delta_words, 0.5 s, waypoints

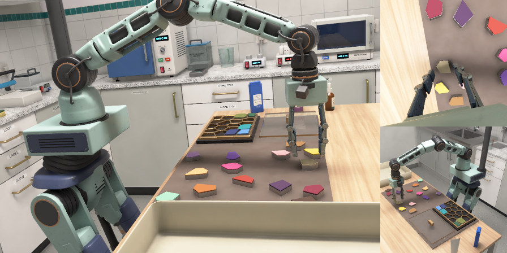R 267 377 1003, 0 100 0, -100 0 9, 57. Base. Camera 447, -3 27 96, 99 12 0

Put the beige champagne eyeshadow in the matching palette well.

R right 2 down 24 away 1 tipaway 0
